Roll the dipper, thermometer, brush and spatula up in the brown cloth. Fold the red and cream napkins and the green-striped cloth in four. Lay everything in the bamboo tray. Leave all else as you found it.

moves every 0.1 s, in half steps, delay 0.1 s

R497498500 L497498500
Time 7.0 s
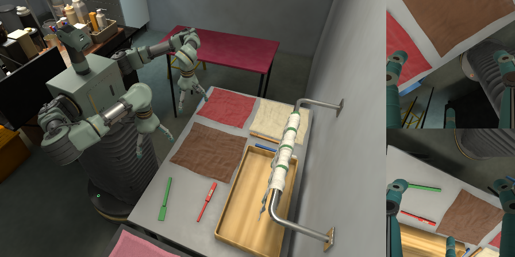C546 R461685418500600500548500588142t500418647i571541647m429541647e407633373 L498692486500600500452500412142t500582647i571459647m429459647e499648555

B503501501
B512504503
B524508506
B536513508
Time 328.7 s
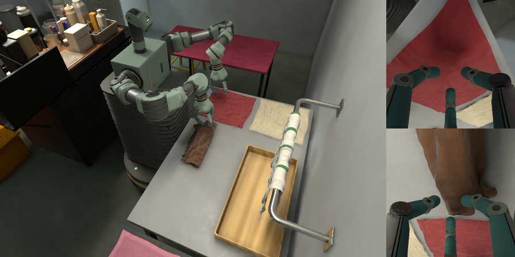C546 R521722478519598491463515592040t500472647i524514647m476514647e468647428 L544723541519598490558497581040t500528647i524486647m476486647e552666613

hold
hold
hold
hold
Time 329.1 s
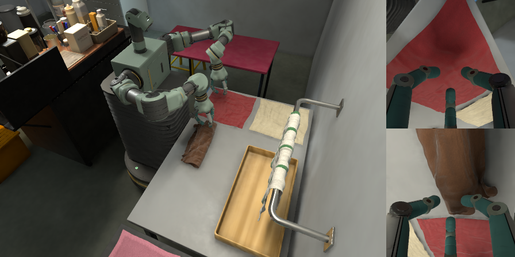C546 R520722478519598492464515592040t500472647i524514647m476514647e469647428 L544722540519598491558496581040t500528647i524486647m476486647e553666613

hold
hold
hold
R497496503t500499500i501500500m499501500 L503496497500504500500t500501500m499499500
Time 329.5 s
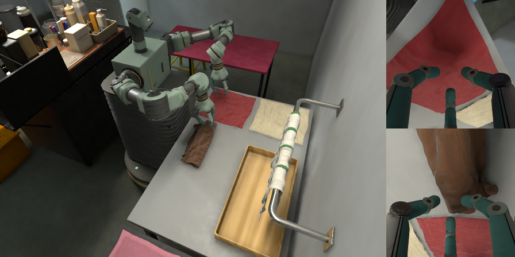C546 R521722478519598491463515592040t500472647i524514647m476514647e469647429 L544723541519598491558496581040t500528647i524486647m476486647e553666614

R497494506501502501500t500498500i502501500m498501500 L508494497501508501500t500503500i502498500m497498500
R496492513503504503500 L515492493503512503500
R495492517502506504500t500497500i503502500m497502500 L521490490504516504500t500503500i503498500m497499500
R494490524503506506500t500497500m497502500 L528490485506522506500t500504500i504498500m496498500
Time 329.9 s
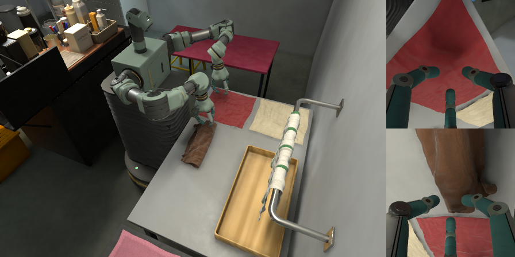C546 R521721479518598492464514592043t500470647i526515647m475515647e469647429 L546722541518598491561496579044t500530647i526485647m474485647e553666614

R497490530503508506500t500497500i503502500m497502500 L533488482507528507500
R497488535504508507500t500496500i503502500m497502500 L538488481509532508500t500505500i505497500m495497500
R498490540504508507500i503502500m497502500 L538488478507532510500t500503500i503499500m497499500
R498492542506508508500t500496500i504502500m496502500 L538490478507532510500t500506500i505497500m495497500
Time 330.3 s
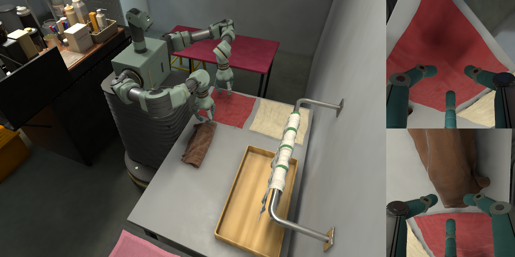C546 R520720483515599493468512594050t500467647i529517647m472517647e472646431 L550721538513599493571496570053t500534647i529483647m470483647e553664612

R500492544506508508500t500497500 L535494478506532508500t500503500i503499500m498499500
R500494547506510508500t500496500i504502500m496502500 L535494478507532507500t500506500i506497500m494497500
R500494547504508507500t500497500 L535494478507532507500t500502500i503498500m497498500
R500494550504510507500t500495500i504502500m496502500 L533494476507532507500t500507500i506496500m494496500
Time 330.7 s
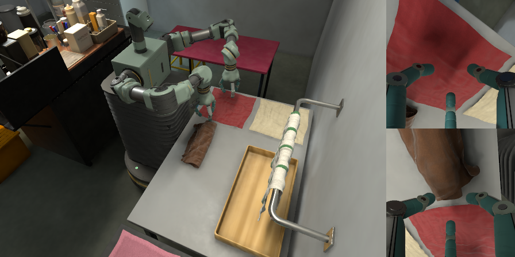C546 R520719490510599495471508596059t500463647i532519647m468519647e477646435 L556720535507600495583497556062t500540647i534481647m466481647e553663608

R503494552504508507500t500497500 L532496478507532507500t500503500i502498500m497498500
R503496555504508507500t500495500i504503500m496502500 L531496477507534507500t500506500i505497500m495497500
R503498555504508507500t500497500 L531498477506536506500
R504498556504508507500t500495500i504503500m496503500 L529500475504540504500
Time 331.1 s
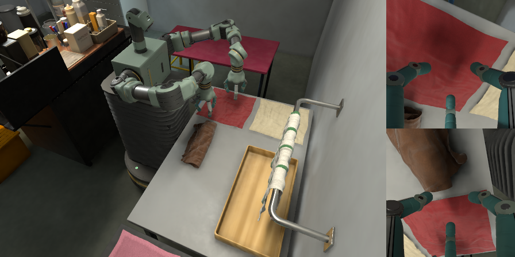C546 R521719498506600497476504597067t500458647i536521647m464521647e482647441 L562720531502600498592499540073t500545647i538478647m461478647e553661602

R504498556504510507500t500497500 L529502475501542501500
R504498559504510507500t500496500i504502500m496502500 L525504474500546500500
R504498559503510506500 L525504474499546499500
R506502564503510503500 L522508471500546497500
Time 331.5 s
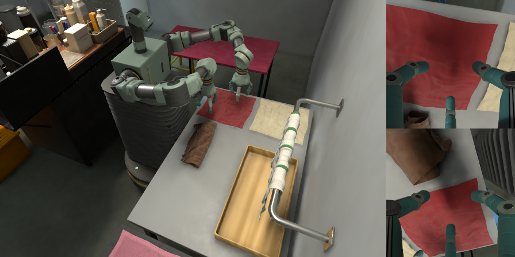C546 R522719507502600499481501598076t500454647i540523647m460523647e488648447 L567720527499600500598501519079t500548647i541476647m459476647e553660596

R506508566501510501500 L522510471501546499500
R509514572500510500500 L520512467501546499500
R512520575500510500500 L519514466500546500500
R513524579500510500500 L517516464500546500500
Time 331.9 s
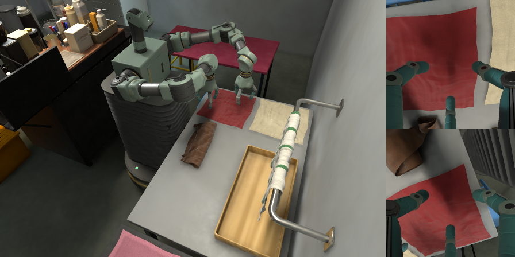C546 R523720518500600500486500599080t500452647i541524647m459524647e494649455 L571722522500600500600500493079t500548647i541476647m459476647e553660590

R513526582501510499500 L516518466499546499500
R513526576501510499500 L515516467499542499500
R512522566501508499500 L512514473499536499500
R508518552500506500500 L509510479500528500500
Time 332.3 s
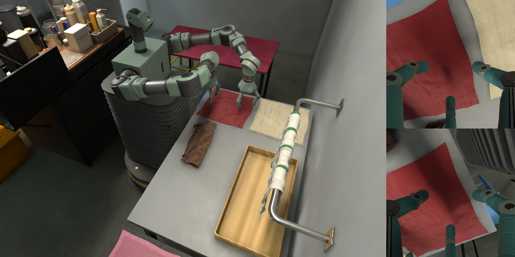C546 R525724531500600500492500600080t500452647i541524647m459524647e500653467 L574725517500600500595500468079t500548647i541476647m459476647e552661584

R505514541500504500500 L505508483500522500500
R502508524
R500502511501502499500
hold
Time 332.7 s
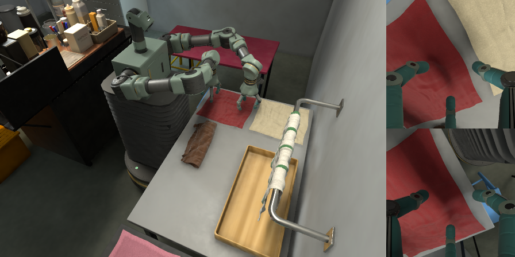C546 R527727538500600500495500600080t500452647i541524647m459524647e503655474 L576727514500600500589500455079t500548647i541476647m459476647e552662580

hold
hold
hold
hold
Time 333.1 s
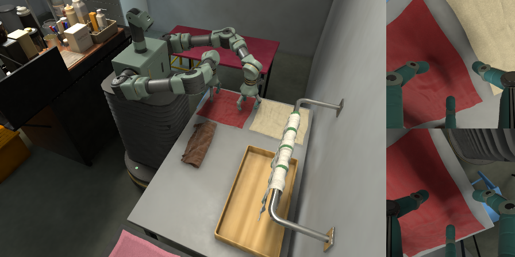C546 R527727539500600500495500600080t500452647i541524647m459524647e503655474 L576727514500600500589500454079t500548647i541476647m459476647e552662580

R497500500 L497500500
R497504500 L497504500
R497510500 L496510499
R499514499 L494514500
R499520499 L494518500
R497522497 L494522500
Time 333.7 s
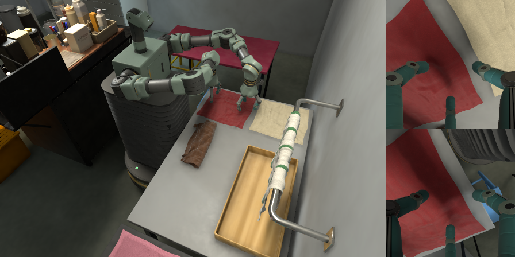C546 R527729539500600500495500600080t500452647i541524647m459524647e504656474 L575729514500600500589500454079t500548647i541476647m459476647e552663580

R497526497 L494524500
R497526497 L494526500
R499524499 L494522500
R497520500 L494520500
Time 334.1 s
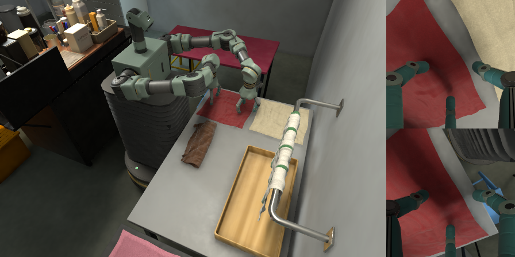C546 R527733538500600500495500600080t500452647i541524647m459524647e504659474 L575733514500600500589500455079t500548647i541476647m459476647e553666580

R497514500 L494514500
R497510500 L494510500
hold
hold
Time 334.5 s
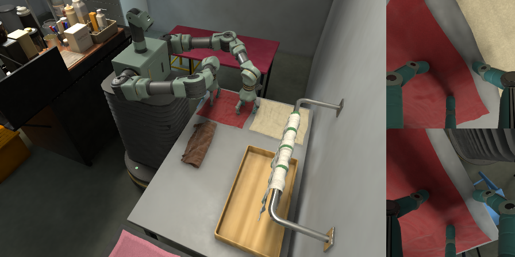C546 R527736538500600500495500600080t500452647i541524647m459524647e505661474 L575736514500600500589500455079t500548647i541476647m459476647e553668580

hold
R499498499
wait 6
R497498500
R497502500 L497500497
R497504500 L497504497
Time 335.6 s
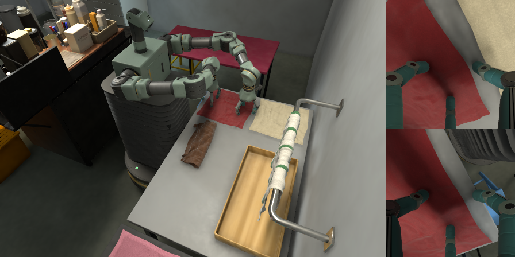C546 R527737538500600500495500600080t500452647i541524647m459524647e505662474 L574737514500600500589500455079t500548647i541476647m459476647e553668580

R497506500 L496506499
R499506499 L497506500
R499508499 L497506500
R499506499m500501500 Lm499499500
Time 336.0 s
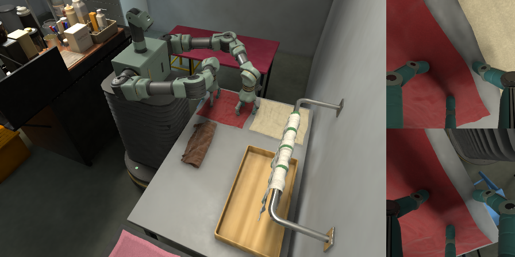C546 R527737539500600500495500600080t500452647i542524647m459523647e505662474 L574737513500600500589500455079t500548647i541476647m459477647e553668580

hold
R497504497 Lm499499499
hold
Lm498499500
Li501499500
hold
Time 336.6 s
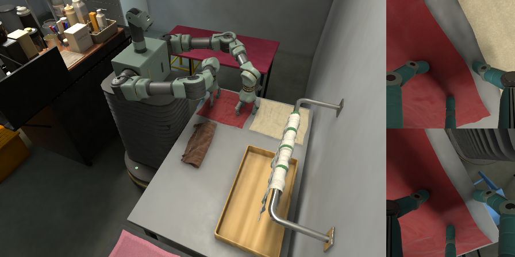C546 R527737538500600501495499600080t500452647i542524647m459524647e505662473 L574737513500600500589500455079t500548647i541476646m459476646e553668580

Rm499501500
Rt500504500i496498500m504499500 Lt500496500i497502501m503502501
Rt500505500i496497500m504498500 Lt500495500i496502501m504503501
Rt500505500 Lt500495500
Rt500505500i496497500m504498500 Lt500495500i496502500m504503500
Rt500505500i496497500m504498500 L499504501t500494500i496503500m504503500
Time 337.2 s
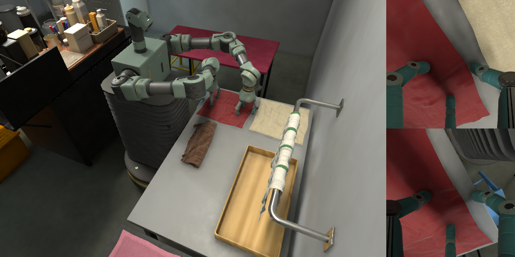C546 R527737538500600500495500600075t500456647i540523647m460523646e505662474 L574737513499600500589501455074t500543647i540477647m461477647e553668580

Rt500505500m504498500 Lt500494500i496503500m504503500
R497504500t500505500i496498500m504498500 Lt500494500i496503500m504503500
Rt500505500i496498500m504498500 Lt500494500i496503500m504503500
Rt500505500i496498500m505498500 Lt500494500i496503500m504503500
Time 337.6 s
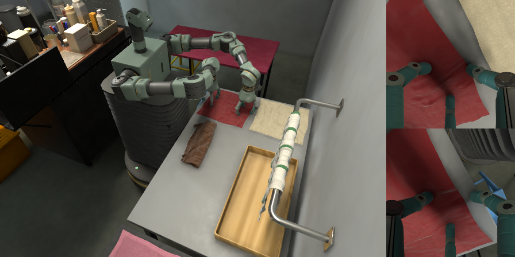C546 R527737538500600500495500600068t500459647i537521646m462521647e505662474 L574737514499600500589501455066t500536647i537478646m463477647e553668580

R497502500t500506500i496498500 Lt500494500i496503500
Ri496498500m500501500 Lt500494500i496503500m504504500
R496504502t500506500i496498500 L500502500t500494500i496503500
Rt500506500i496498500 Lt500494500m504504500
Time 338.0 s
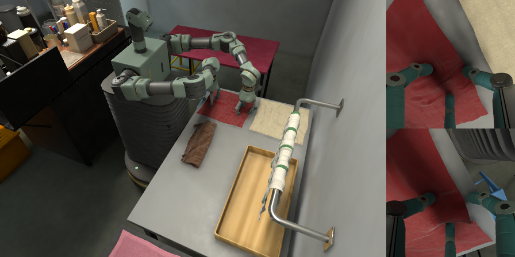C546 R528737538501600500495500600062t500463647i534519647m464520647e505662474 L574737514499600500589501455058t500529647i535479647m465478647e553668580

R496504502t500506500i496497500 L500504500t500494500i496503500m504504500
Rt500506499i496497500 Lt500494500i496504500m504504500
Rt500500499i496498500 Lt500494500m504504500
Ri496498500 Lt500494500i496504500m504505500
